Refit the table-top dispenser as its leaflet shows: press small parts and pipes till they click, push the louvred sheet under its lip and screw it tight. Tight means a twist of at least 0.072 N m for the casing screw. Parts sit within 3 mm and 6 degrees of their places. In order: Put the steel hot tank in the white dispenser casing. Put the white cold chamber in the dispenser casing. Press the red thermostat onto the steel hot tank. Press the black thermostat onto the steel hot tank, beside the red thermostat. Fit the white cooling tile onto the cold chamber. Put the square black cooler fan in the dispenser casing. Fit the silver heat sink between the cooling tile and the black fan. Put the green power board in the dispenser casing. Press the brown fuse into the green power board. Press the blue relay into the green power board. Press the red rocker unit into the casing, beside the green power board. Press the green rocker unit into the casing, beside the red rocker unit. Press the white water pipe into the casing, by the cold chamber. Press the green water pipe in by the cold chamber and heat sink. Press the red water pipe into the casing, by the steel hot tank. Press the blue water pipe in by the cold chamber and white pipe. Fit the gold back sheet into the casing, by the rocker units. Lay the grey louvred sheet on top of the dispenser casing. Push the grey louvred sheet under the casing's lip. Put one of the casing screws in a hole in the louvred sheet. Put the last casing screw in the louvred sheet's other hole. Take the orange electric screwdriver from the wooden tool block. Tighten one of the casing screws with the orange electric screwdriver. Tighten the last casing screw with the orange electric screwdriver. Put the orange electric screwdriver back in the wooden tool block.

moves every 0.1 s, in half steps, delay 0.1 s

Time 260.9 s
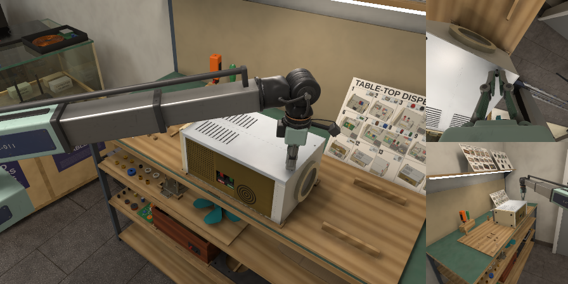C537 R552652432500600500483500401007e527598430

hold
R503502499
hold
R500506500
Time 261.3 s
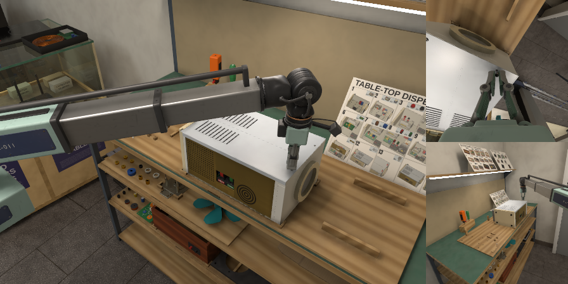C537 R552652432500600500483500401007e528598430

R500508500
R500508500
R500508500
R500508500
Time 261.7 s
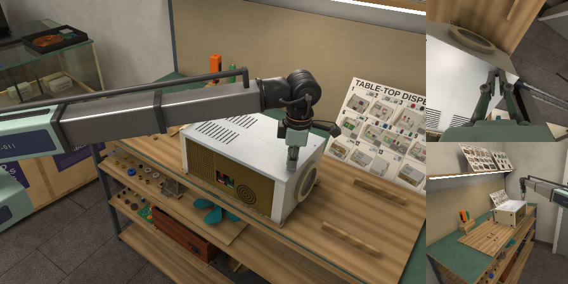C537 R552654432500600500483500401007e528599430

R500508500
R500508500
R500508500
R500500500
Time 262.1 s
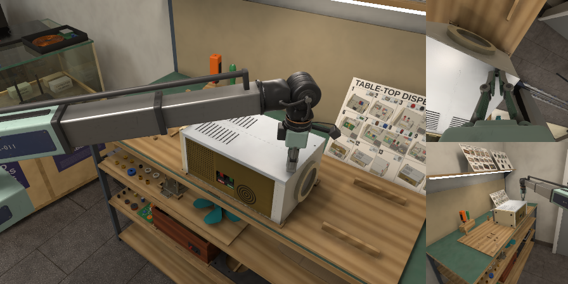C537 R552655432500600500483500401007e528600430

hold
hold
hold
hold
hold
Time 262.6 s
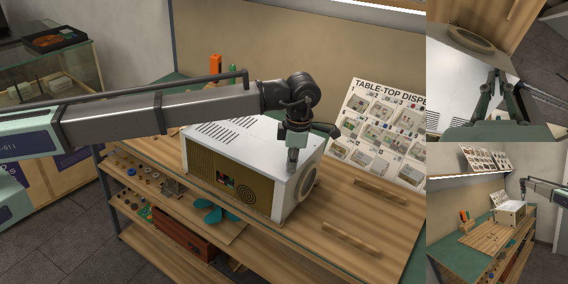C537 R552655432500600500483500401007e528600430

R500500500500500500510
R500500500500500500508
hold
hold
hold
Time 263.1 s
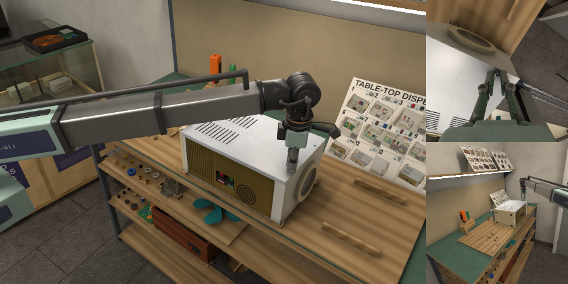C537 R552655432500600500483500401016e528600430

hold
R500480500
R495458504
R479436515
R458428530500498500500
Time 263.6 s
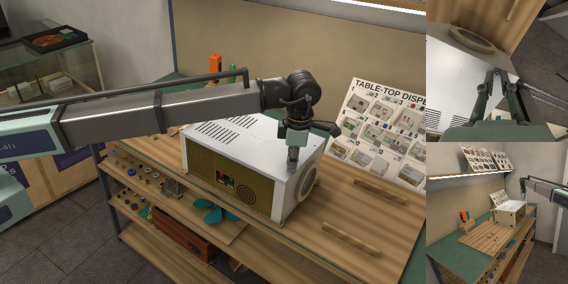C537 R552651432500600500483500401015e527596430

R427436554500496500500
R400450575
R380474593500494500500
R368490600500494500500
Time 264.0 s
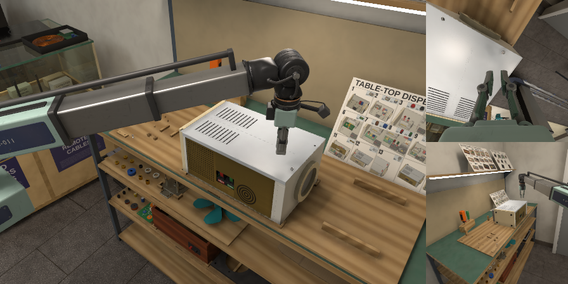C537 R543642439500600500485500401015e518589436

R364504604500494500500
R364512604500494500500
R364516604500494500500
R365518602502492501520
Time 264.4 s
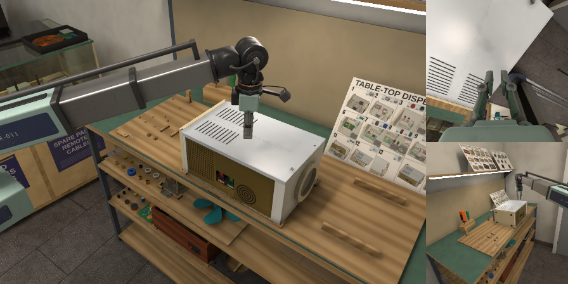C537 R521641455501600500488500401015e497589450

R365518602502492501500
R363518601502492501500
R364520604502492501500
R364520604499492502500
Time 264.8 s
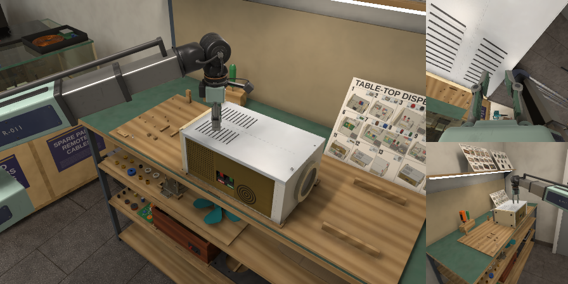C537 R497644474501600500493500400035e471593467

R364520604499492502500
R365518602499492502500
R363518601502492501500
R363518601502492501500
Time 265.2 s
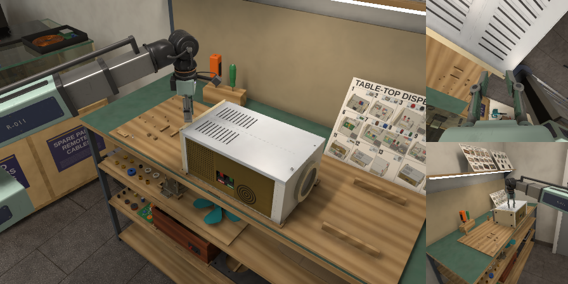C537 R474647491500600499497499400035e450596481

R364520604502492501500
R364520604502492501500
R365522602502492501500
R366528601502492501500
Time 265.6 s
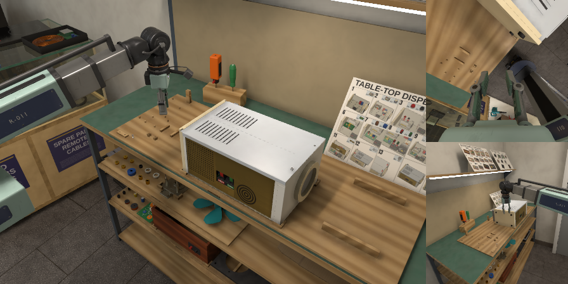C537 R455650506501600499501499400035e435598491

R369544598502492501500
R374562594
R387586585502494501500
R401608573501494503500
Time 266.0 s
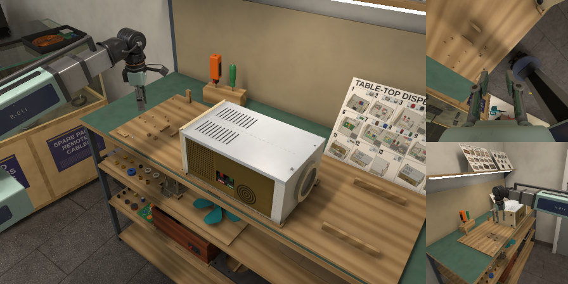C537 R434656522501600500505500400035e417603504

R425622557
R447626540502496501500
R468616525
R482600515500496500500
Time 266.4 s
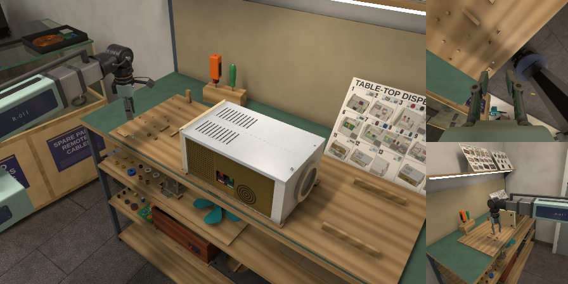C537 R419677533500600500508500400035e404622513

R491576506500498500500
R496554502
R499530502
hold
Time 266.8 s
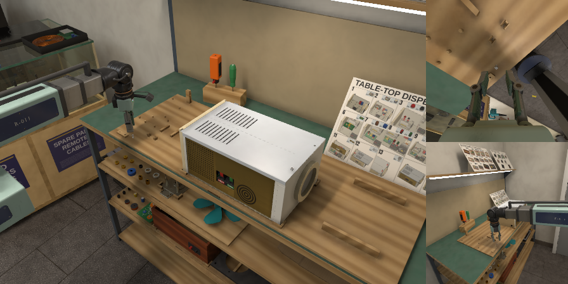C537 R417690534500600500509500400035e403631514

hold
hold
hold
R500516500
R502530501
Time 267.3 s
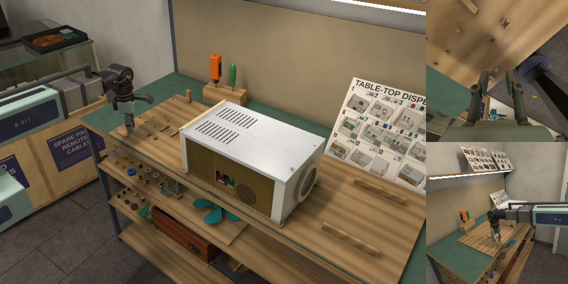C537 R417691534500600500509500400035e403632514

R502538501
R502536501
R500524500
hold
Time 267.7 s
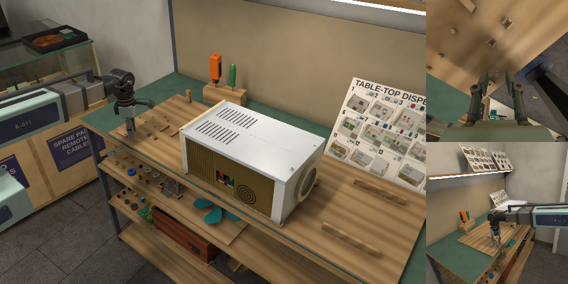C537 R418697534500600500509500400035e404637514

R500504500
hold
hold
R500500500500500500465
hold
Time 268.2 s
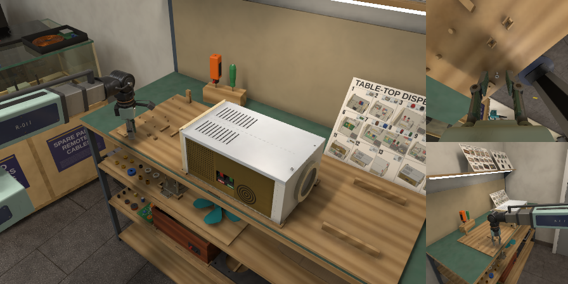C537 R418697534500600500509500400035e404637514

hold
hold
hold
hold
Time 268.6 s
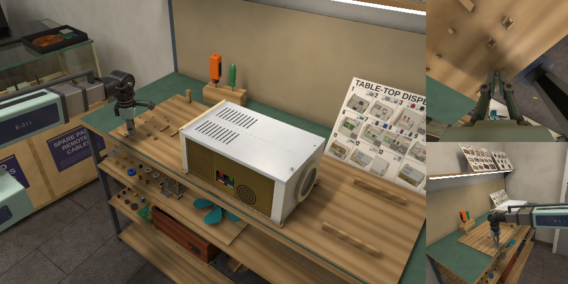C537 R418697534500600500509500400007e404637514

R500490500
R500472500
R500444500500498500500
R503418499
R507392497500496500500
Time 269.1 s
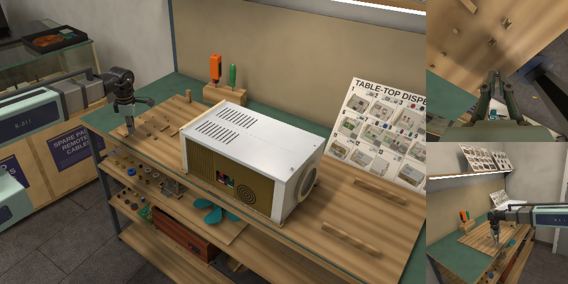C537 R418692534500600500510500400007e404634514

R516372493500494500500
R533358485500492500500
R553354474500490500500
R578364461500490500500
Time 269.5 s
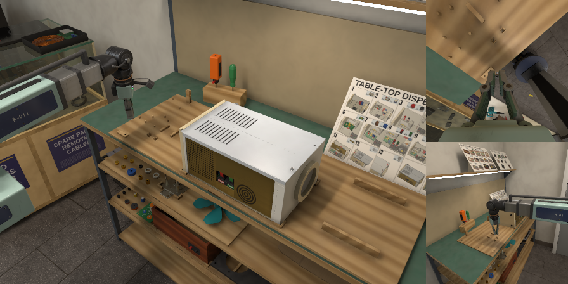C537 R421672533500600500513500401007e405618513

R600384451500488500500
R621408440500488500500
R637432434500488500500
R647454428498486499500
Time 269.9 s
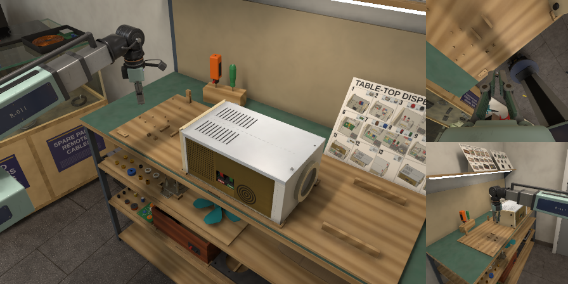C537 R436653525500600501520501402007e417602508

R653470427498486499500
R653482427498486499500
R654486425498486499500
R654488425498486499500
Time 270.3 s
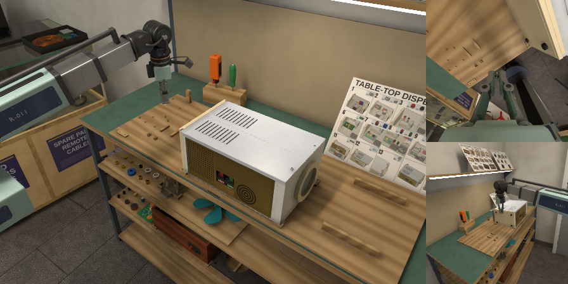C537 R464648512500600500528501404007e444595497

R654488425498484499500
R654488428500484500500
R654488428500484500500
R653488427501484498500
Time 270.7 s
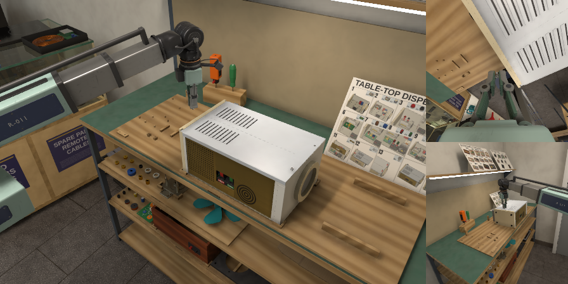C537 R489646500499600500537501407007e468593488

R654488425499486497500
R652488424499486497500
R653488427498486499500
R653488427498486499500
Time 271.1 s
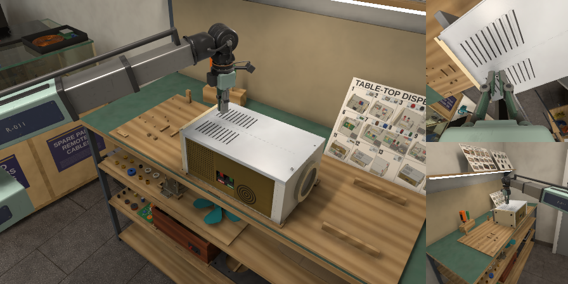C537 R510644490500600500543501410007e485592481

R653488427498486499500
R653488427500486500500
R651488426500488500500
R653490427500488500500
